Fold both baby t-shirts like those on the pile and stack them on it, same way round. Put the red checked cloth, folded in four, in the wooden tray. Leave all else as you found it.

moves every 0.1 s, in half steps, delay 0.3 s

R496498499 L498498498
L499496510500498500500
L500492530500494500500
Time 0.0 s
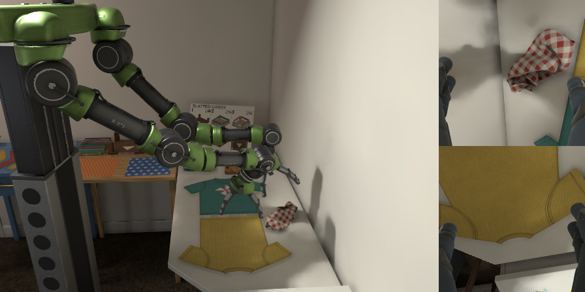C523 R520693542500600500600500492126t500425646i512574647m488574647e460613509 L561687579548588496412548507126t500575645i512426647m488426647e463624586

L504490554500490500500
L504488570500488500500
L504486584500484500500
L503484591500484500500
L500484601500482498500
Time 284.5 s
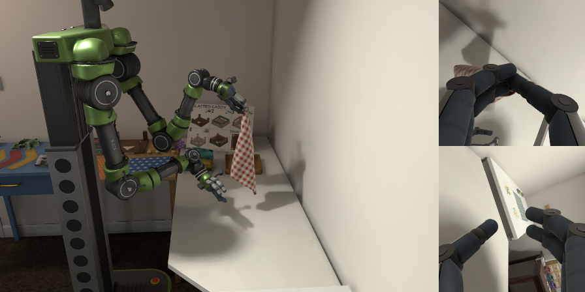C523 R502693575557508418476406475032t500475646i512524647m488524647e405670555 L526616619571570504547456423000t500503642i512496645m488493645e435658643

R494486559469468482500
R495486561469468482500
R495488563471470482500
R495490563471470482500t500501500
R493490566473470484500
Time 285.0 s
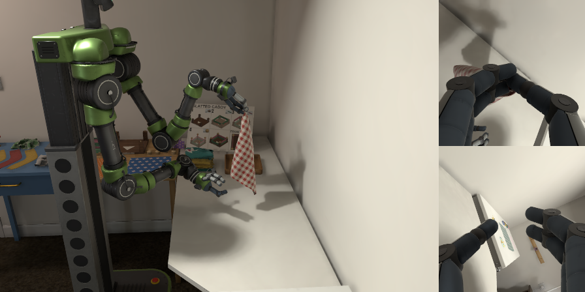C523 R502690587573482434468406490032t500475646i512524647m488524647e403670554 L526616619571570504547456423000t500503642i512496645m488493645e435658643

R495492565473470484500
R495492565476472485500
R495492563476472485500
R497492561478474485500
R498494559478474485500
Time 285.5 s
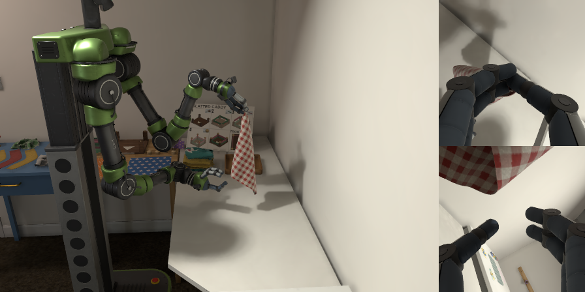C523 R501688600581462455458409500031t500476646i512524647m488524647e403670555 L526616619571570504547456423000t500503642i512496645m488493645e435658643

R500494557480476487500
R500496555480476489500
R501496552482478488500
R504496546484480490500
R503496532489486492500
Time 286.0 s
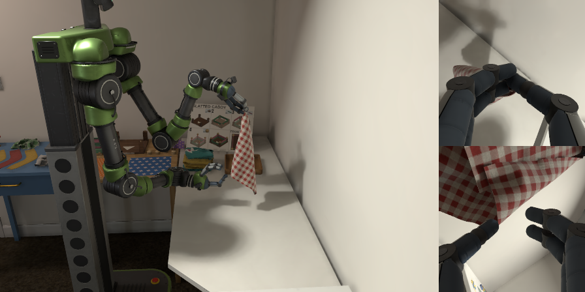C523 R501686613583449477448415505031t500476646i512524647m488524647e404670557 L526616619571570504547456423000t500503642i512496645m488493645e435658643

hold
R499498506498498498500
hold
hold
hold
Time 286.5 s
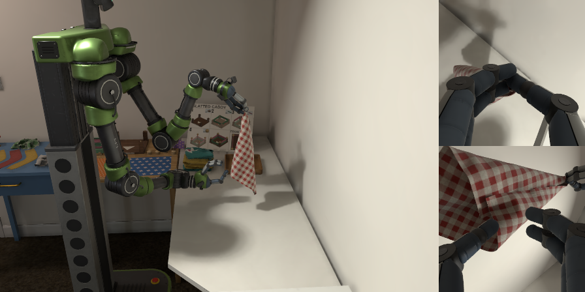C523 R502685621581443490443418507031t500476646i512524647m488524647e405670559 L526616619571570504547456423000t500503642i512496645m488493645e435658643

R498498498
Rt500499500
R498496498500502500500
R500496498500506498500t500498500i500501500m500501500
R500494500500510498500
R502494500500512498500t500497500i500503500m500503500
R506492499500514498500
R508490499500516498500t500497500i500503500m500503500
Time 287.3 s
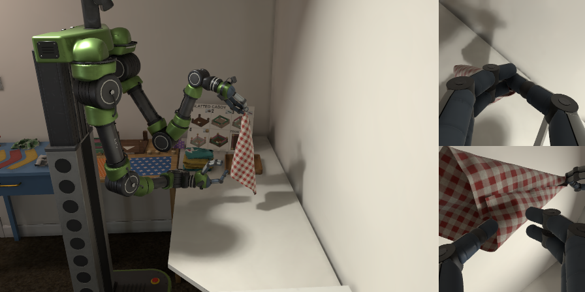C523 R502685621581443489443418507032t500475646i512524647m488524647e405670560 L526616619571570504547456423000t500503642i512496645m488493645e435658643

R512490496500518498500i500503500m500503500
R514492496500520498500t500497500i500503500m500503500
R518492495499520496500t500497500i500503500m500503500
R521492495499520496500t500497500i500503500m500503500
R525494490500516498500
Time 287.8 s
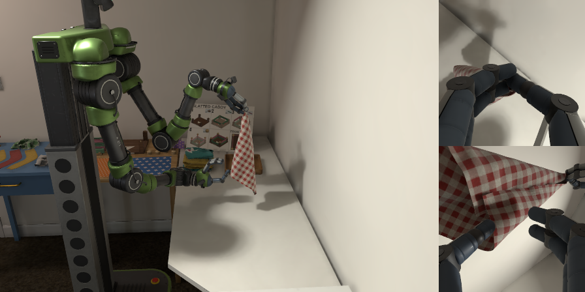C523 R503684620579441482443419513039t500471646i512527647m488527647e408669565 L526616619571570504547456423000t500503642i512496645m488493645e435658643

R529494488500512498500
R532496483500506500500
R534494483
R530490486
R525482488
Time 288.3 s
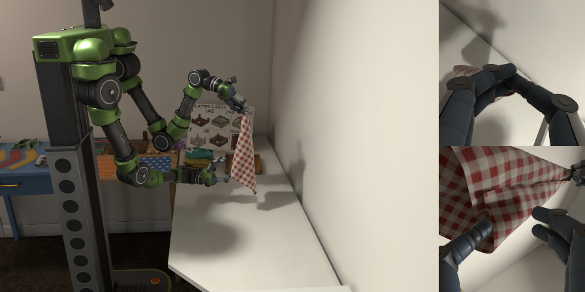C523 R508683619575440472444420521046t500468646i512531647m488531647e413666572 L526616619571570504547456423000t500503642i512496645m488493645e435658643

R517478494
R509474495
R504474499
R500478500
R498484500
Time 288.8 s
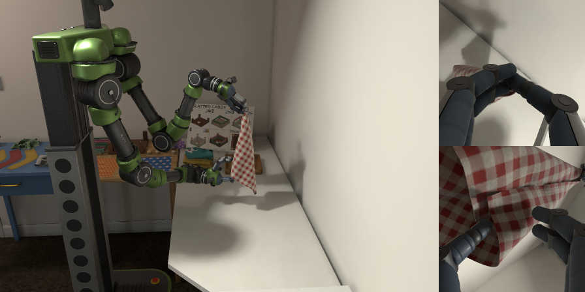C523 R514681616575440472444420521046t500468646i512531647m488531647e416666572 L526616619571570504547456423000t500503642i512496645m488493645e435658643

hold
hold
R498498500
hold
hold
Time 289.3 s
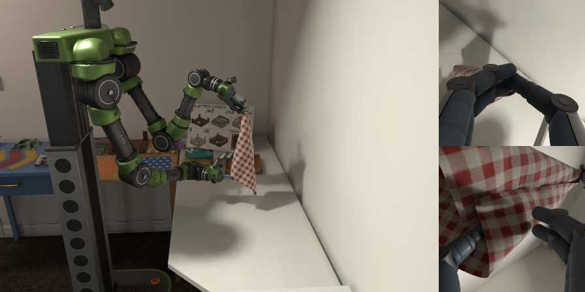C523 R515677616575440472444420521046t500468646i512531647m488531647e415666571 L526616619571570504547456423000t500503642i512496645m488493645e435658643

hold
R500496500
R504494501
R507492505
R509490509
R510490511
R510490513
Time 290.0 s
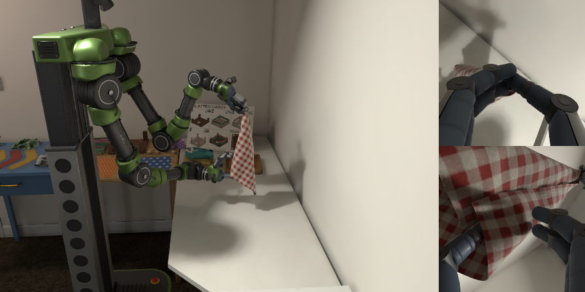C523 R515676617575440472444420521046t500468646i512531647m488531647e415666571 L526616619571570504547456423000t500503642i512496645m488493645e435658643

R508492513
R506494513
R504494514
R504494512
R501496508
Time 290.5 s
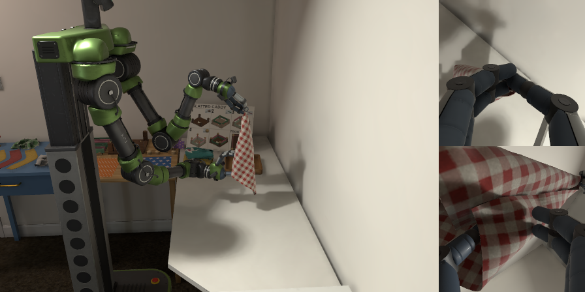C523 R518675619575440472444420521046t500468646i512531647m488531647e417665573 L526616619571570504547456423000t500503642i512496645m488493645e435658643

hold
hold
hold
hold
hold
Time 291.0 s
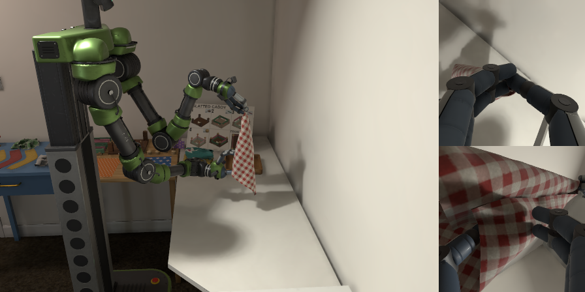C523 R518674621575440472444420521046t500468646i512531647m488531647e418664575 L526616619571570504547456423000t500503642i512496645m488493645e435658643

hold
R497498496
hold
hold
hold
hold
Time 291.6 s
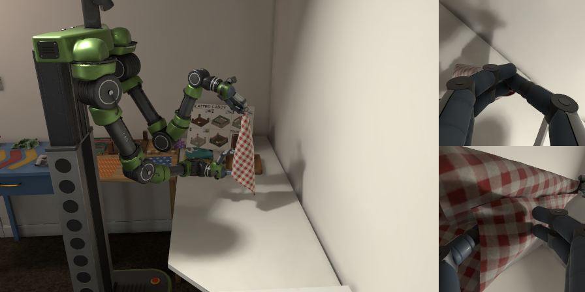C523 R518674621575440472444420521046t500468646i512531647m488531647e418664575 L526616619571570504547456423000t500503642i512496645m488493645e435658643

hold
hold
hold
hold
hold
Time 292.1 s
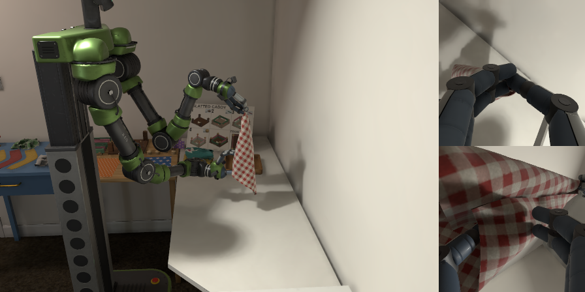C523 R518674621575440472444420521046t500468646i512531647m488531647e418664575 L526616619571570504547456423000t500503642i512496645m488493645e435658643

hold
R500500500t500503499i500497499m500497499
R502502500t500509497i500492498m500492498
R504504499t500519494i500485496m500485496
Rt500527490i500479494m500479494
R502502498t500525490i500480494m500480494
R502504498t500517494i500484496m500484496
R504504497t500506500i500492499m500492499
R504504499t500499504i500496501m500498502
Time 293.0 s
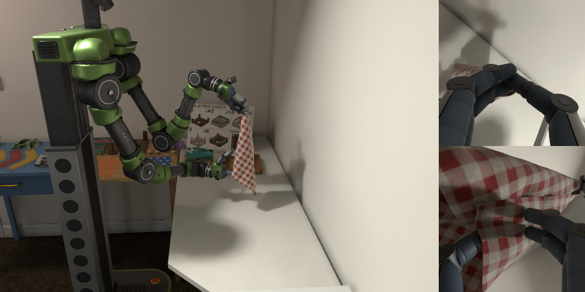C523 R519675621575440472444420521016t500485640i512518644m488518644e419664576 L526616619571570504547456423000t500503642i512496645m488493645e435658643

R504504499t500497504i500498501m500500502
R504504499t500496504
Rt500496503i500500501m500501501
R502504498t500499502i500500501m500500501
R502504498i500499501m500499501
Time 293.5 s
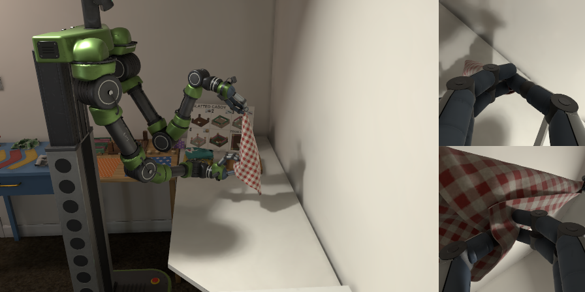C523 R520676621575440472444420521000t500496639i512509643m488508643e420663576 L526616619571570504547456423000t500503642i512496645m488493645e435658643

R504504497t500504499i500497499m500497499
R504504497t500510495i500491497m500491497
R504504497t500513493i500489495m500489495
R502504500t500518490i500484493m500485493
R502504500t500519489m500485493
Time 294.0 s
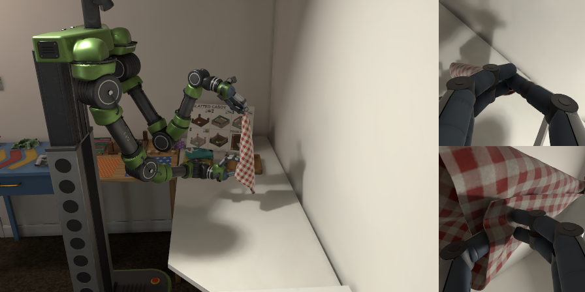C523 R521677621575440472444420521000t500493642i512508644m488507644e421663577 L526616619571570504547456423000t500503642i512496645m488493645e435658643

Ri500484493
Ri500484492m500485493
hold
Rt500519489
Rm500485492
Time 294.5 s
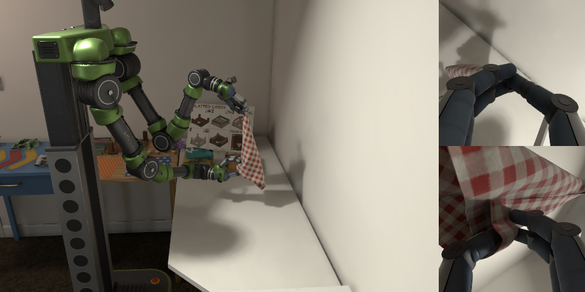C523 R522678621575440472444420521000t500496641i512506644m488505644e421662578 L526616619571570504547456423000t500503642i512496645m488493646e435658643

Ri500484492
hold
R498498498500502498500
hold
hold
